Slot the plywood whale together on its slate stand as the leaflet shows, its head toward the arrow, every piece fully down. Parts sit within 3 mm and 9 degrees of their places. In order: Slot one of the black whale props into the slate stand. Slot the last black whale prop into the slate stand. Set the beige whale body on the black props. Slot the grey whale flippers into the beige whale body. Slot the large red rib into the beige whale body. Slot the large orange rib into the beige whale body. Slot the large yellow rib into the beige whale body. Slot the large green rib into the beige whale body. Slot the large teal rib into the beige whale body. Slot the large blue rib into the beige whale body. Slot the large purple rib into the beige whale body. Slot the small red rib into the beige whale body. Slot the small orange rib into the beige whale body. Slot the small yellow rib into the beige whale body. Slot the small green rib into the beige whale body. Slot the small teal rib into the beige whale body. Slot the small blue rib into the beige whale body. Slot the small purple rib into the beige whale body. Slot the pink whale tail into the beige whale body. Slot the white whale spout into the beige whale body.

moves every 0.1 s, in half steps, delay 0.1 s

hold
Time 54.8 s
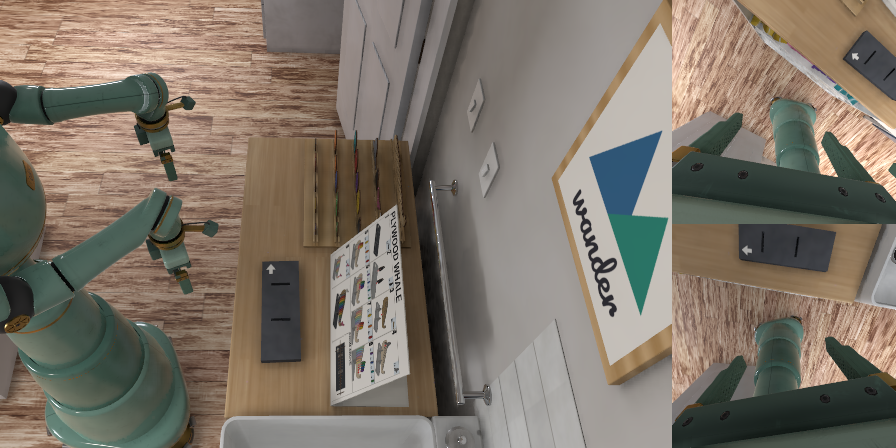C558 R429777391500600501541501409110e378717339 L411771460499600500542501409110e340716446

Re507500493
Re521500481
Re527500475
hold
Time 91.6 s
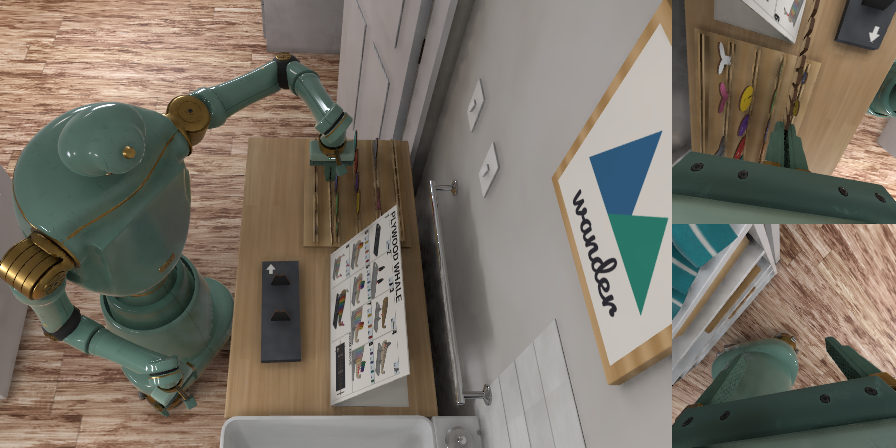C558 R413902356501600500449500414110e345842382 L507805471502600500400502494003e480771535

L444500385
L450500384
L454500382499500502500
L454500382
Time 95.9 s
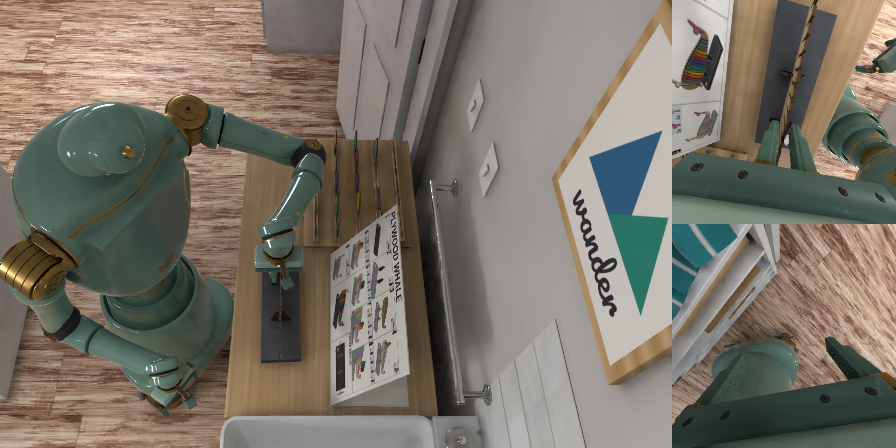C558 R413902356501600500449500414110e345842382 L482820407500600499400500493016e495785476

L541462581e505478582
L553484601e495498604
L557500609e485508612
L560506613500502500500
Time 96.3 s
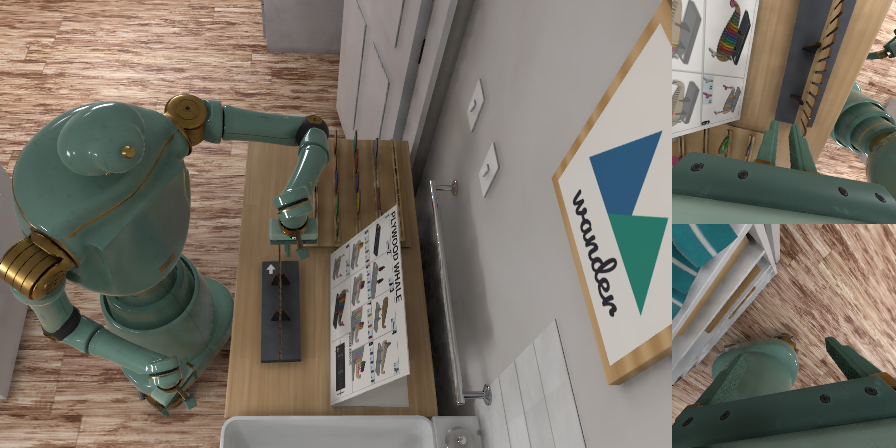C558 R413902356501600500449500414110e345842382 L491814425500600498400500493016e496780492

L560506613
L560506613
L560506613
L561506614e455498584
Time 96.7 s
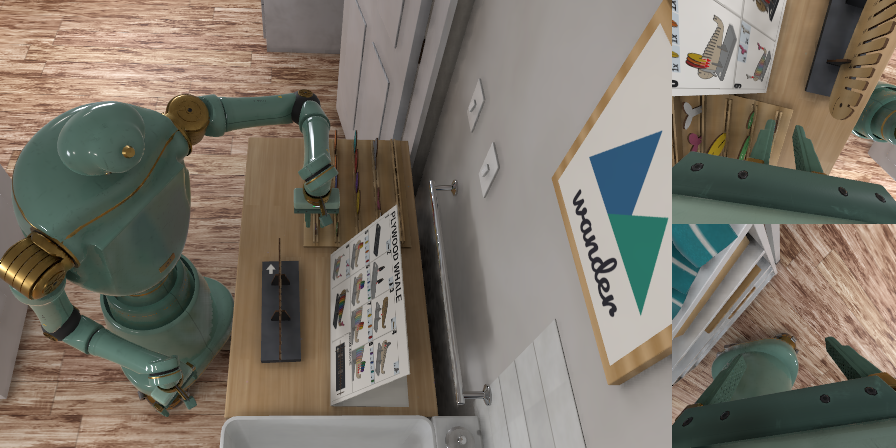C558 R413902356501600500449500414110e345842382 L504815448500600498400500494026e490780515

L560506613503502500500e456496572
L560506613e457490565
L561506612
L561504612
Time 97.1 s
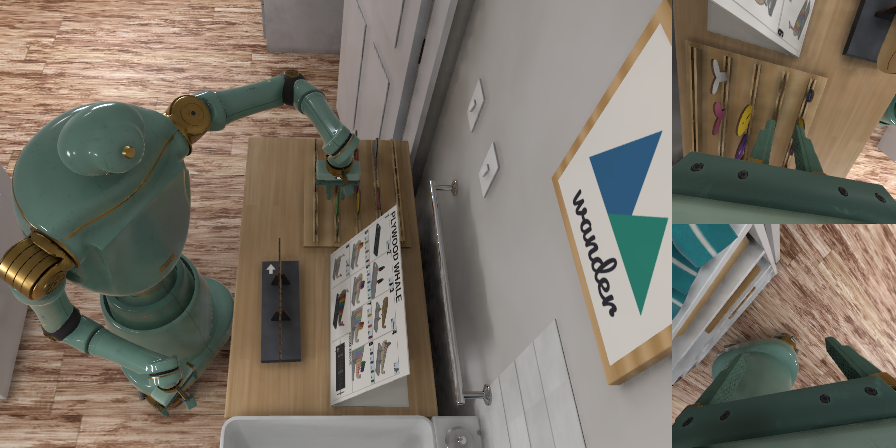C558 R413902356501600500449500414110e345842382 L517816472500600499400500495026e481779531

L561504612
L561504612
L560506613501502498500
L560506613
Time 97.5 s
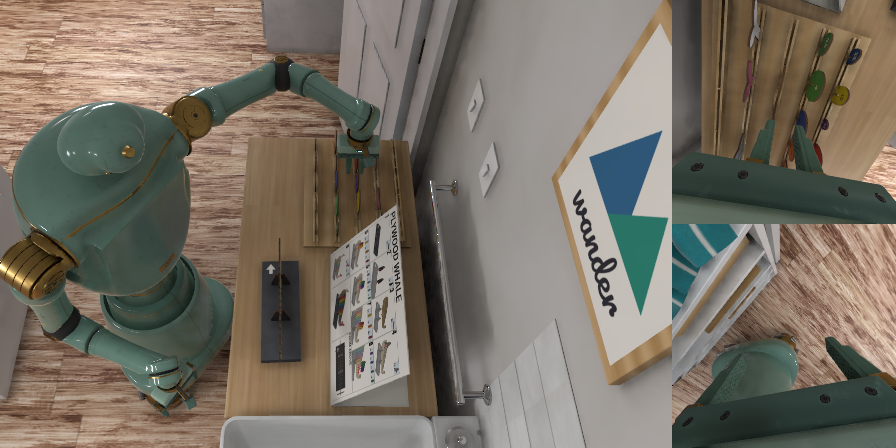C558 R413902356501600500449500414110e345842382 L531818499500600499400500495026e473774541

L561504612
L560504609
L553512594502500497500
L536528567
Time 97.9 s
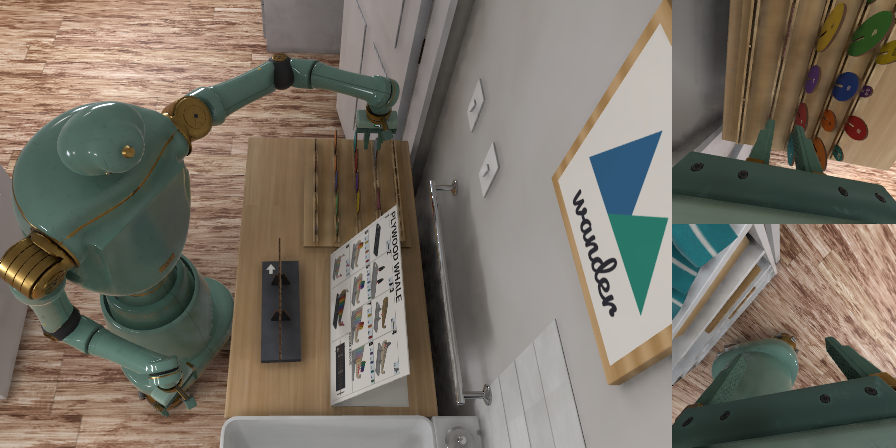C558 R413902356501600500449500414110e345842382 L543819521500600499400500496026e474775540

L521532539
L508528516
L503516502
hold
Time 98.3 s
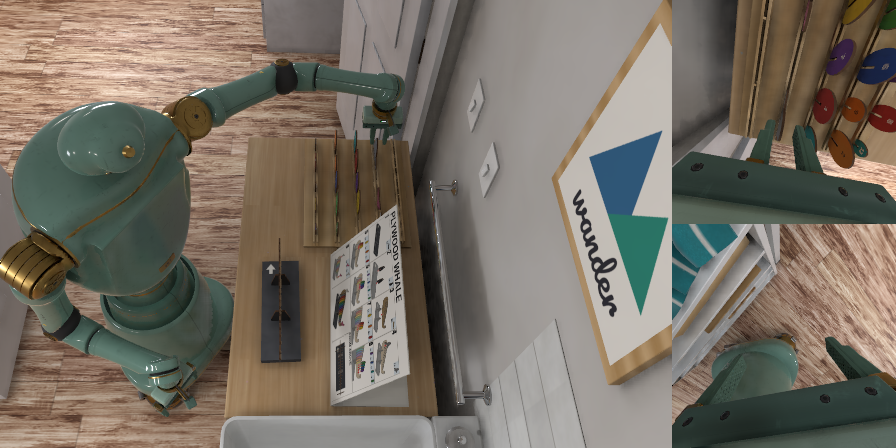C558 R413902356501600500449500414110e345842382 L546825526501600499400501496026e475777539

hold
hold
L500500500
L500510500
L501526498
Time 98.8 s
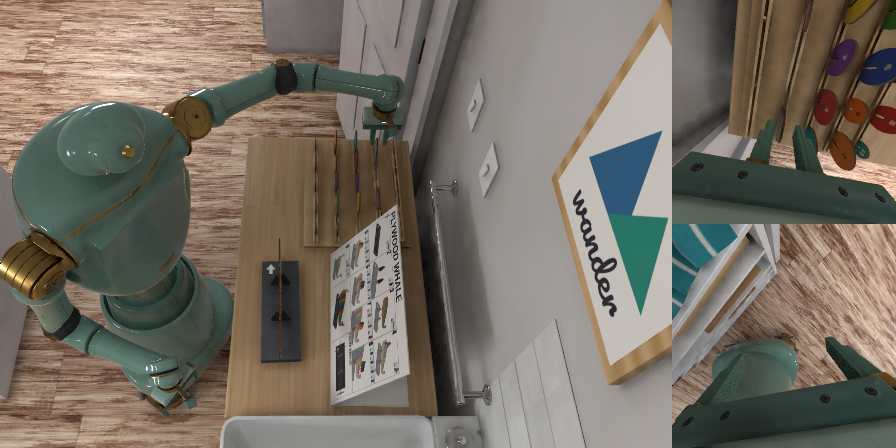C558 R413902356501600500449500414110e345842382 L546825526501600500400501496026e475777539

L500536497
L500540497
L499534502
L499522502
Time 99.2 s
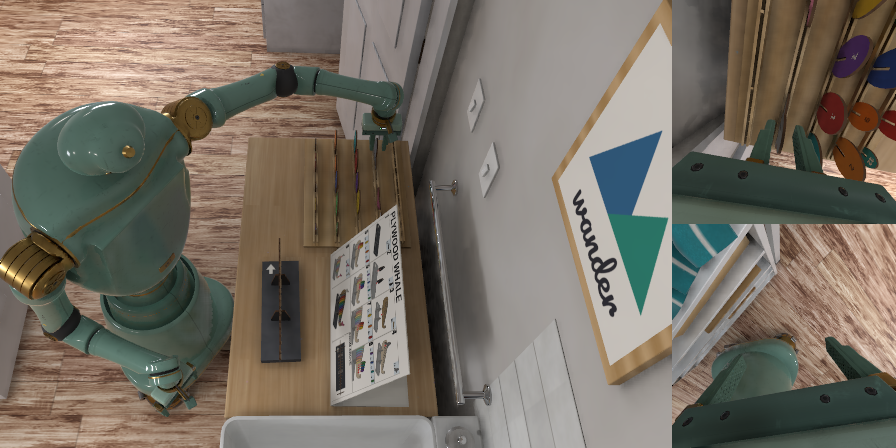C558 R413902356501600500449500414110e345842382 L546832526501600500400501496026e475779538

L500510500
hold
L500500500500500500474
hold
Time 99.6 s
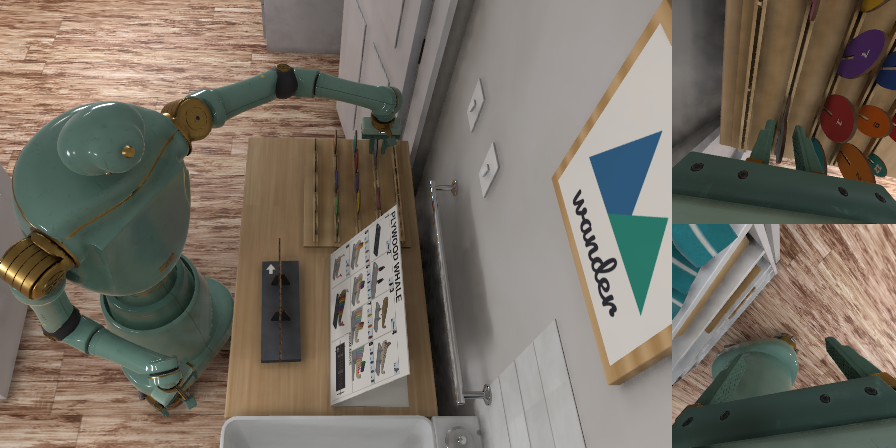C558 R413902356501600500449500414110e345842382 L547835526501600500400501496026e475780538

hold
hold
L500486500
L500462500
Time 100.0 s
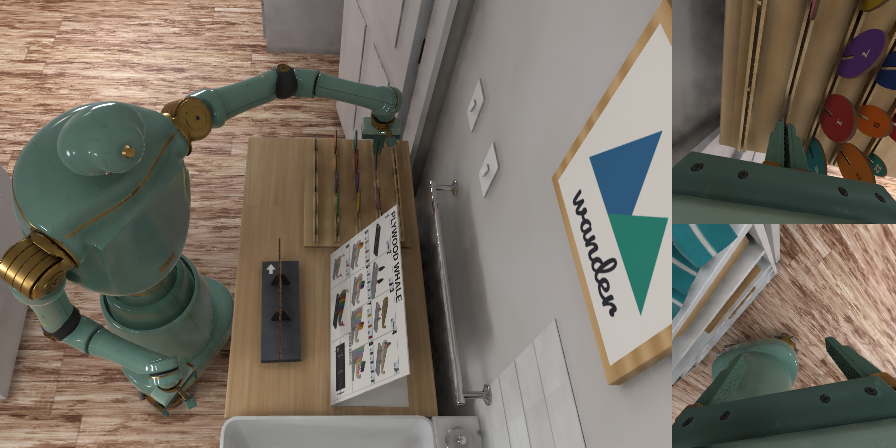C558 R413902356501600500449500414110e345842382 L547835526501600500400500496003e475780538

L500434500
L498412499
L496402495500498500500
L490402486500494500500
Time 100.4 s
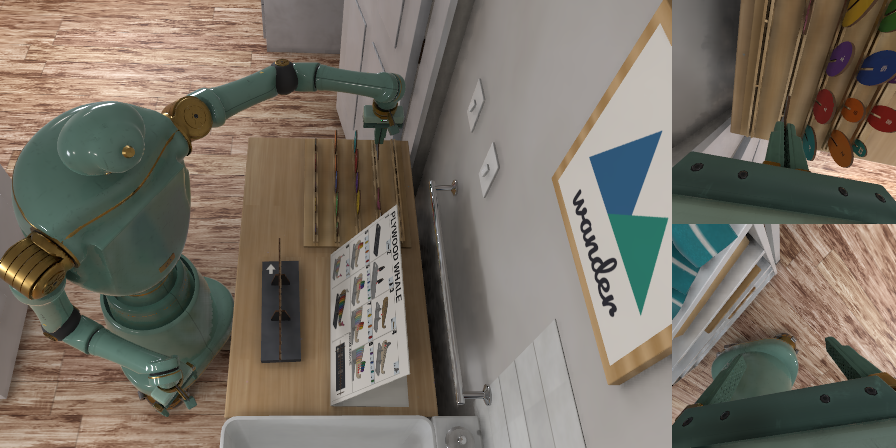C558 R413902356501600500449500414110e345842382 L546818525501600500400501495003e475775539

L476418461499482502500
L454446426500466503500
L437470402500456503500
L428484390499450502500
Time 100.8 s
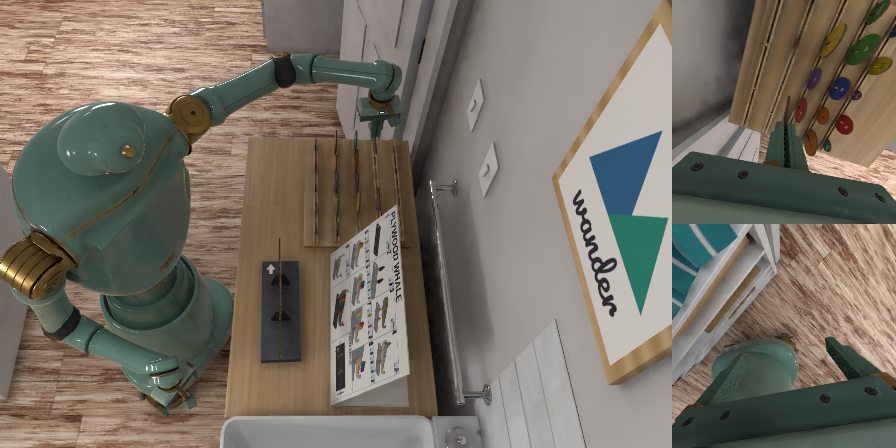C558 R413902356501600500449500414110e345842382 L538805512502600501403502475003e474770541

L428488388498448503500
L429488389498448503500
L429488386498448503500
L429488389498448503500
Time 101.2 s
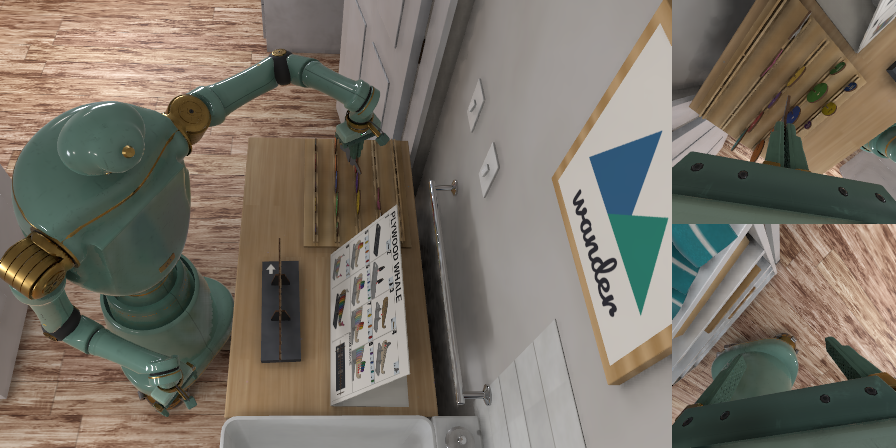C558 R413902356501600500449500414110e345842382 L524802490502600500419502441003e475769539

L429488386498448503500
L429488386499448502500
L428488388499450502500
L428488388499450502500
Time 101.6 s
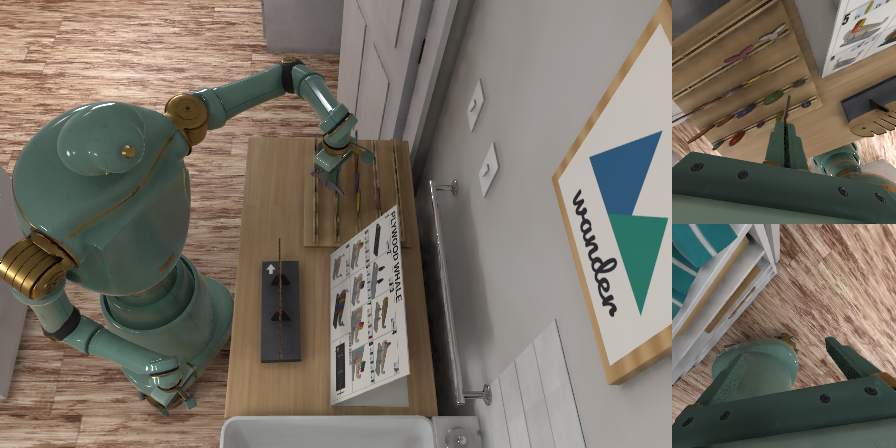C558 R413902356501600500449500414110e345842382 L511800469501600500443501418003e481769533

L428488388499448502500
L429488389499448502500
L429488389497448500500e543476405
L429488389497448500500e536464401
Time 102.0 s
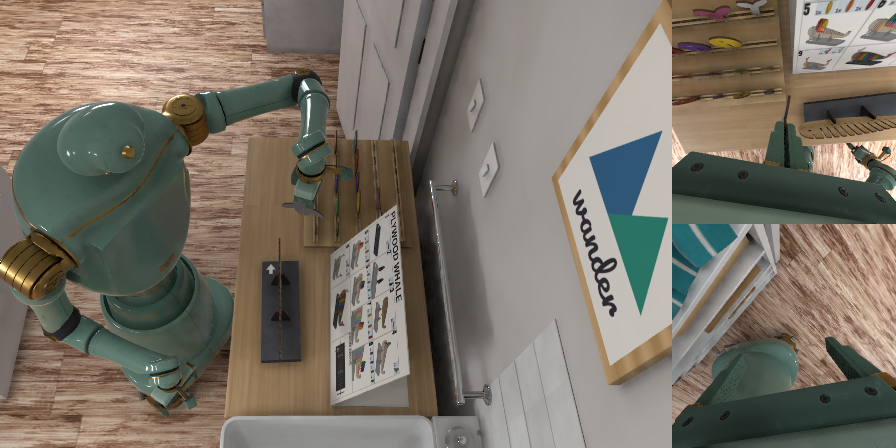C558 R413902356501600500449500414110e345842382 L495797443501600500481500402003e493763512

L439498403499456502500e525458412
L454514426500466500500e516478428
L470524456497480500500
L485526480497490500500
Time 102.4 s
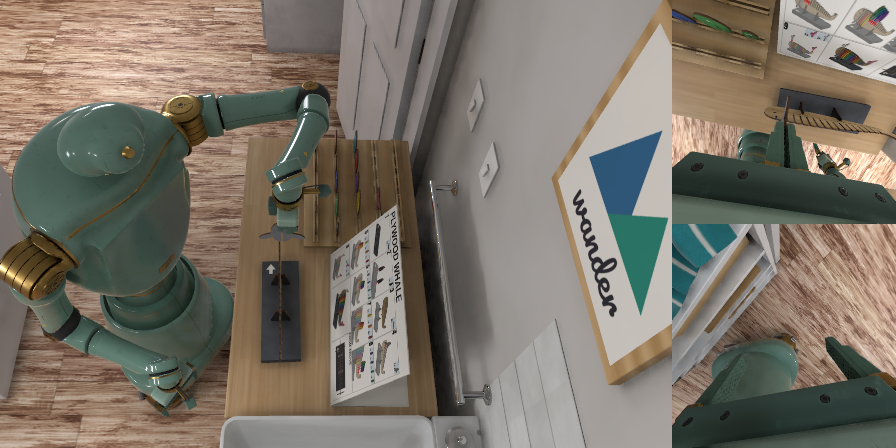C558 R413902356501600500449500414110e345842382 L485798428502600500505500400003e496758499

L495516494
hold
hold
hold
hold
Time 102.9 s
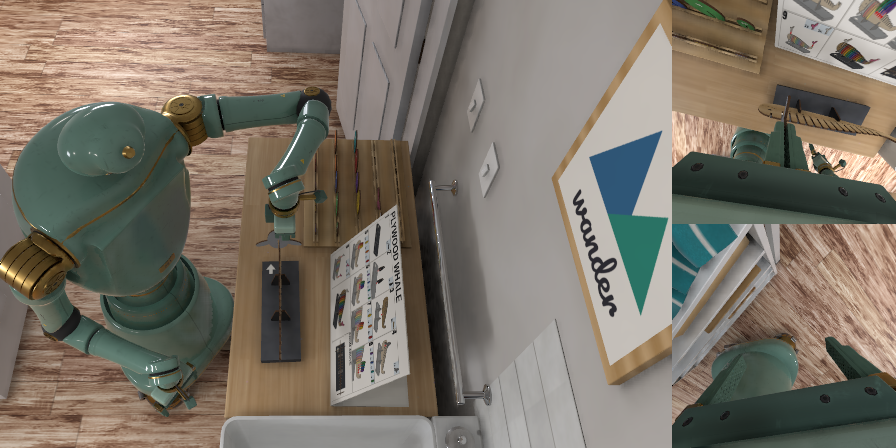C558 R413902356501600500449500414110e345842382 L484801427501600499507499400003e497760497

hold
L500512500
L498526499500502497500
L498532499
L498534499
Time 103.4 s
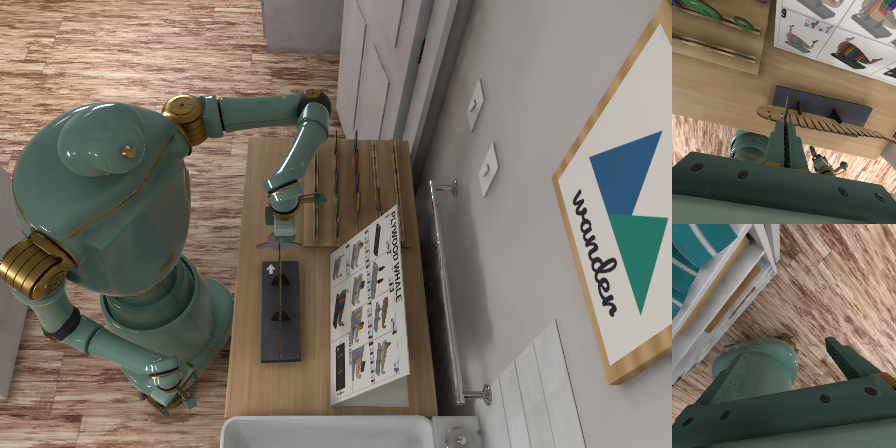C558 R413902356501600500449500414110e345842382 L484805426502600499507499400003e497762497

L499540502
L500548503
L500552500
L500554500500500503500e497544500
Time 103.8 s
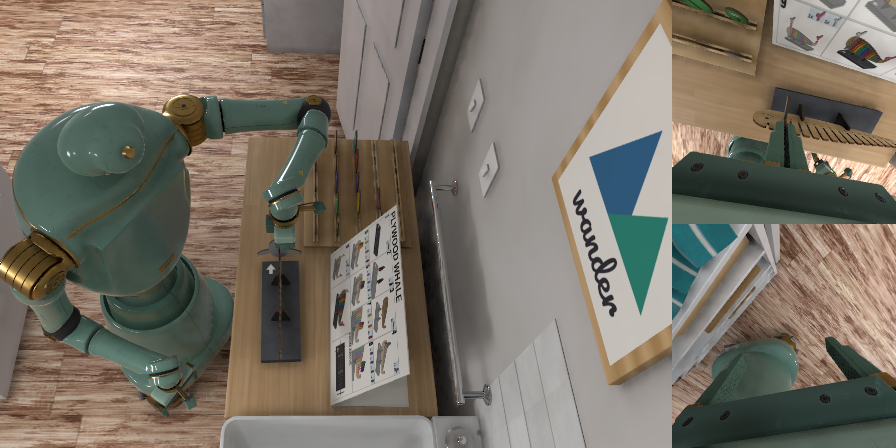C558 R413902356501600500449500414110e345842382 L485814427502600499507499400003e497767497

L500552500e496544502
L499548502e495538504
L499534502
L500522500
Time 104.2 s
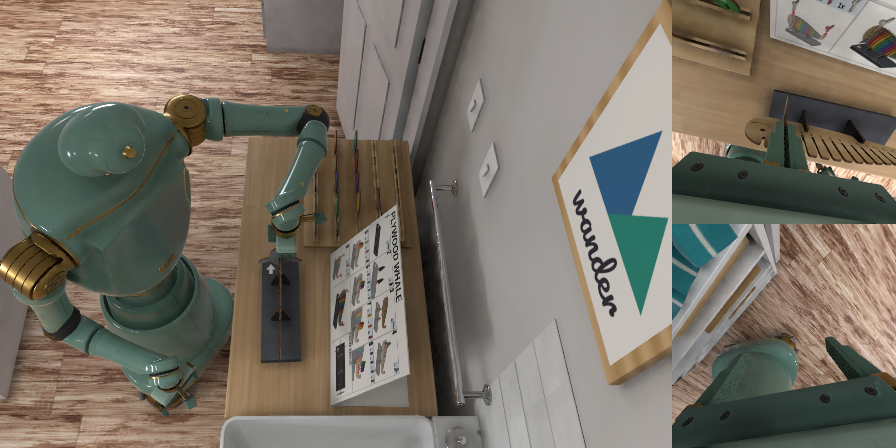C558 R413902356501600500449500414110e345842382 L485825427501600500507500400003e496776498

L500510500
hold
hold
hold
L498500499500500500514
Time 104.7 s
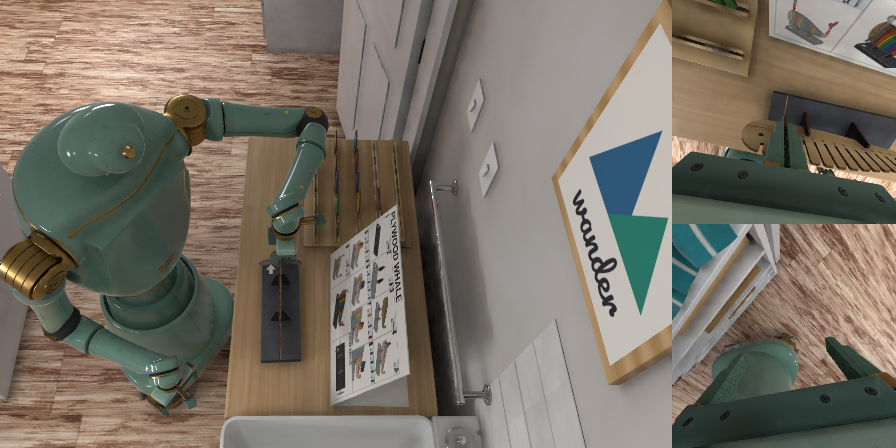C558 R413902356501600500449500414110e345842382 L485827427501600500507500400003e496778498

L500500500500500500513
hold
L499498502
L497486500
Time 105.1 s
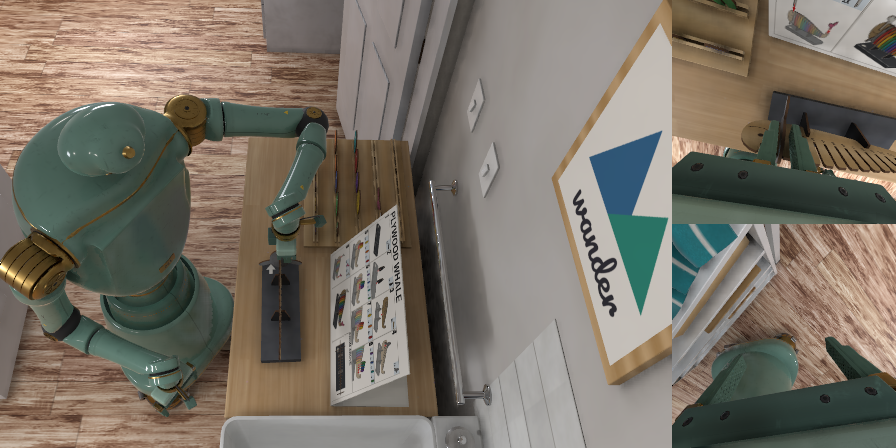C558 R413902356501600500449500414110e345842382 L485827427501600500507500400016e496778498

L500466500
L506446512
L517434532
L530446561500500500540
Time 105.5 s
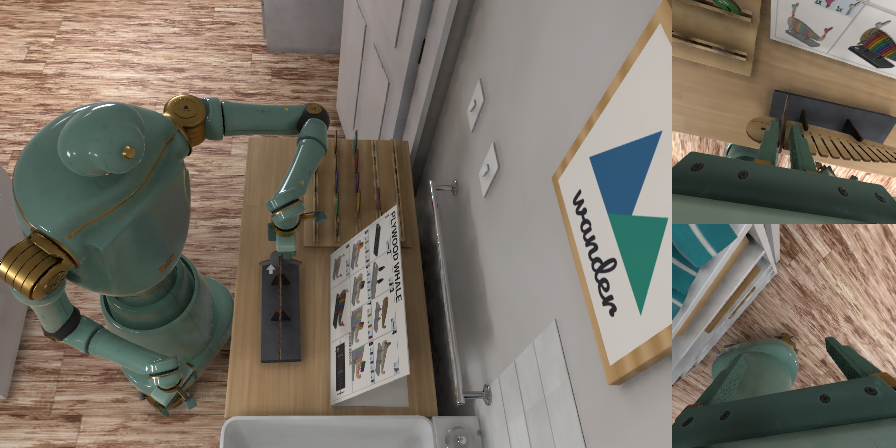C558 R413902356501600500449500414110e345842382 L486819428501600499507499400016e496771501

L545476588500500500540
L554498607500502500540e459508606
L555506613502502501515
L555506613
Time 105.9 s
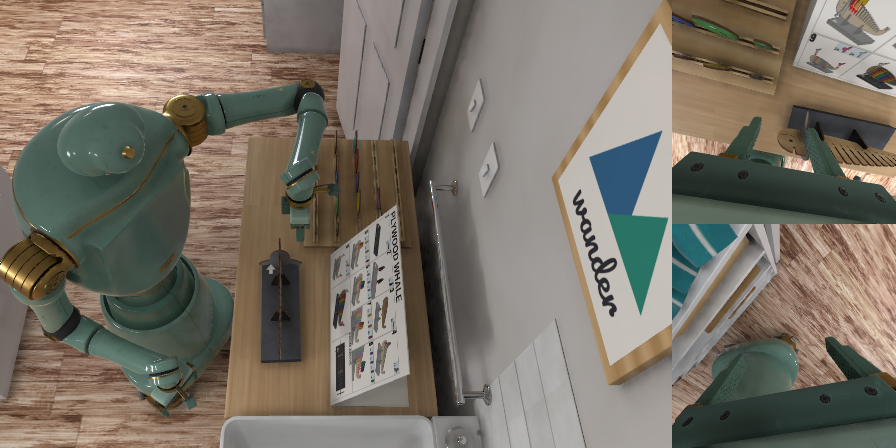C558 R413902356501600500449500414110e345842382 L494814444502600499506499400061e491770516

L555506610
L555506613
L555506613
L556506611500502500500
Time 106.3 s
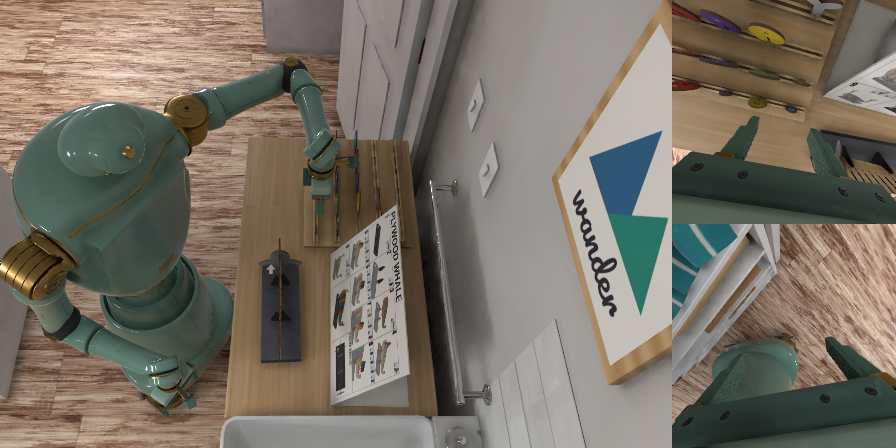C558 R413902356501600500449500414110e345842382 L506815467501600499506499400067e480769535

L556506611
L557508614
L557506614
L556506611501500498500
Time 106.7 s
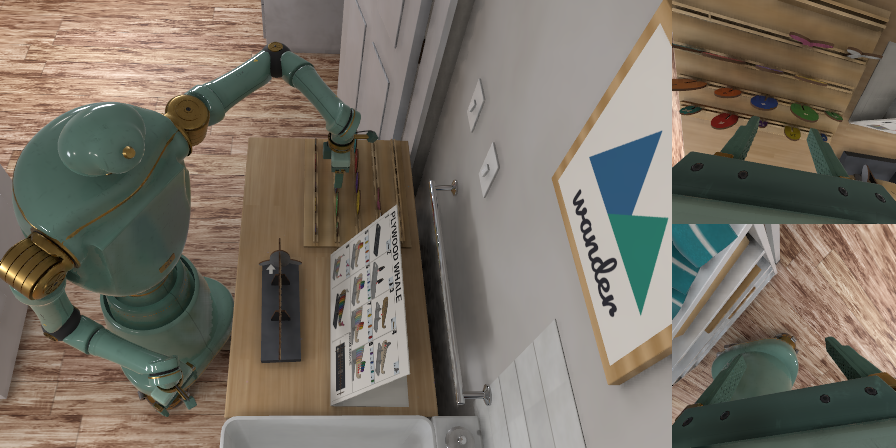C558 R413902356501600500449500414110e345842382 L518817491500600499505499400067e469767545

L554506607
L547514592
L533526565
L518532537
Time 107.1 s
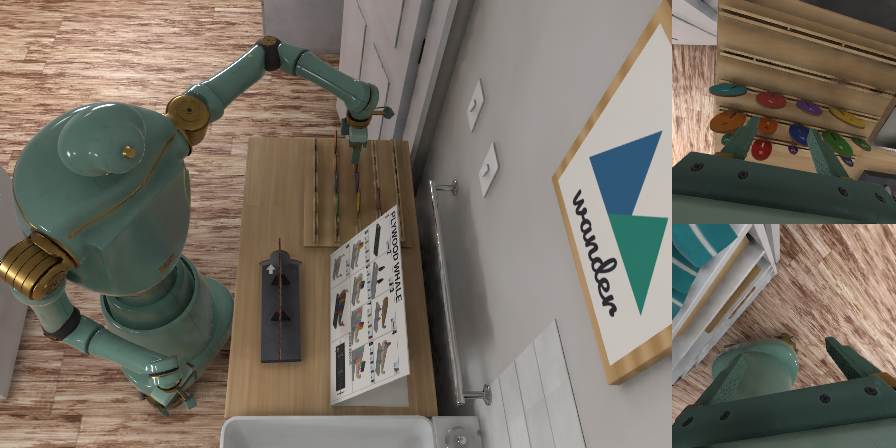C558 R413902356501600500449500414110e345842382 L529819513500600499504499400067e465765548

L507526515
L500516503501502498500
hold
hold
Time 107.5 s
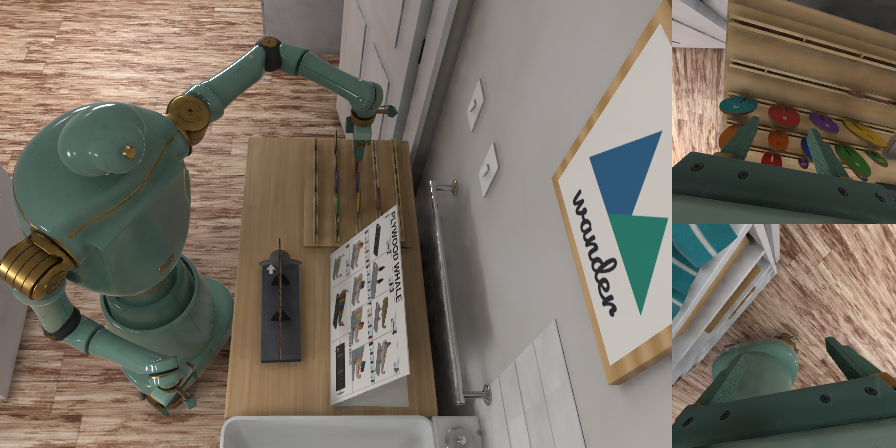C558 R413902356501600500449500414110e345842382 L531824518500600499504499400067e465766548

hold
L500500500
L500504500
L500522500
L498544499
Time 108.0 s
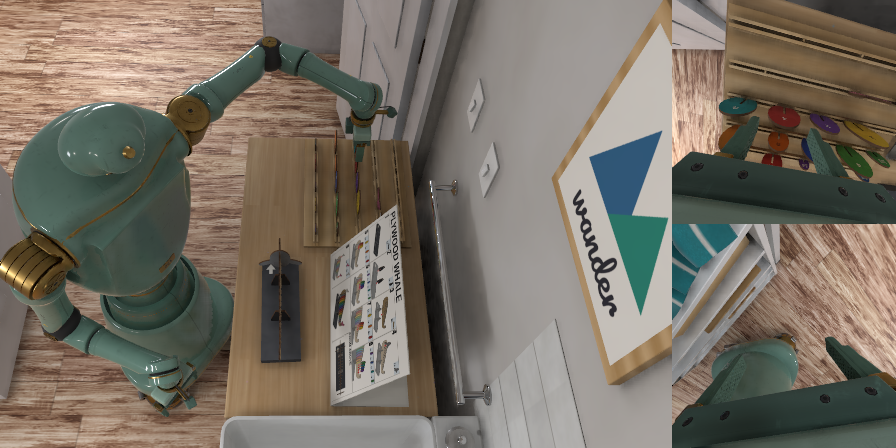C558 R413902356501600500449500414110e345842382 L532825518501600500504499400067e465766548

L498560499
L499560502
L499544502
L499524502
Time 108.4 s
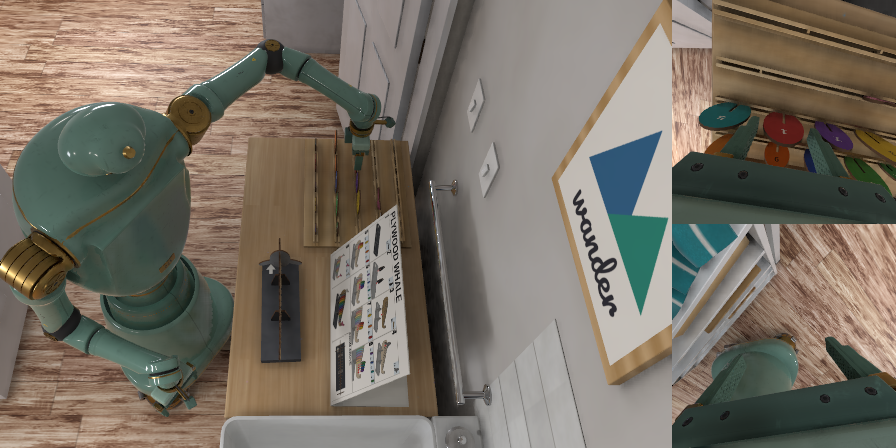C558 R413902356501600500449500414110e345842382 L532836518501600500504500400067e466767547

L498510499
L498502499500500500492
hold
L500500500501500498492
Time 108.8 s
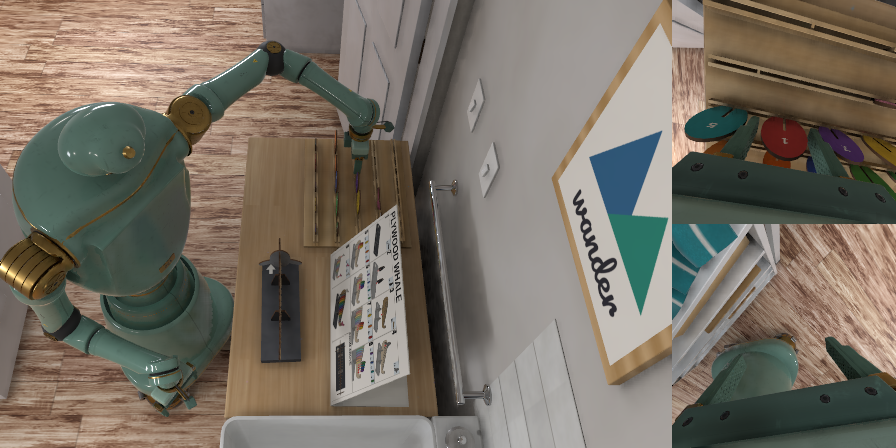C558 R413902356501600500449500414110e345842382 L532839518501600500504500400060e467768547

hold
L499496502500500500492
L499474502
L500448500
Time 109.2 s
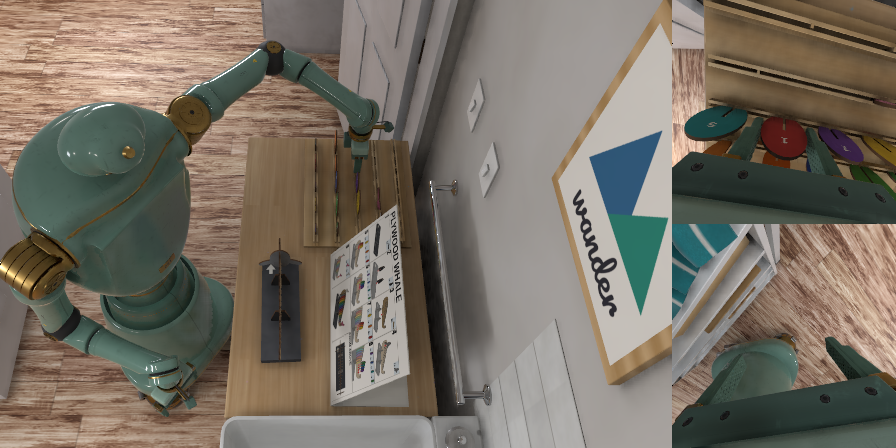C558 R413902356501600500449500414110e345842382 L532839518501600500504500400057e467768547

L501420498
L500404497
L491404481502508501500
L479412461502518501500
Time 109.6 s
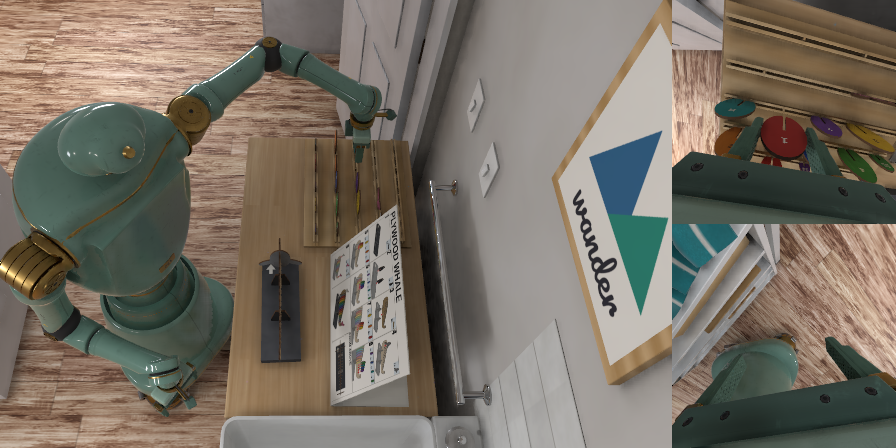C558 R413902356501600500449500414110e345842382 L531824518502600500504500400057e465766548

L460438425500534503500
L445466397500546503500
L438480383500554503500
L437482382499554502500
